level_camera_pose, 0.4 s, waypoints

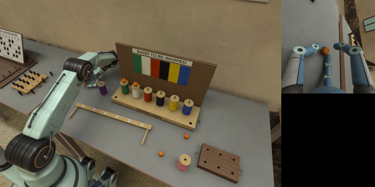R -399 728 752, -77 45 -46, -64 -44 63, 34, tips 0 -25 146, 22 13 146, -22 12 147. Base. Camera 753, -3 75 66, 100 4 0
R400682438423545454436456563034t500500500i500500500m500500500 B500500500

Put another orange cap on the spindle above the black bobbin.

R400682438423545454436456563035
